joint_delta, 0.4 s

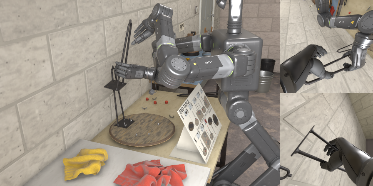R joints 83 14 -104 105 -24 -93 6, 558 -14 409, 79 -57 24, 57 82 5, 33, tips 15 14 123, 22 66 123, 4 58 121, -12 61 120, -27 84 109. L joints 92 31 -51 112 79 -74 -42, 461 11 547, 78 -13 -61, 22 97 8, 74, tips 15 -2 124, 21 -91 125, 4 -92 125, -12 -92 122, -28 -94 107. Torso joints 331. Base. Camera 381 1360 818, 5 -93 -37, -100 -4 -4

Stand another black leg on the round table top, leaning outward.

R501501504503505500498486t501535492i499484496m501499500r500498499l500498500 L407527484524404603466499t500500500i500500500m500500500r500500500l500500500 B500500500
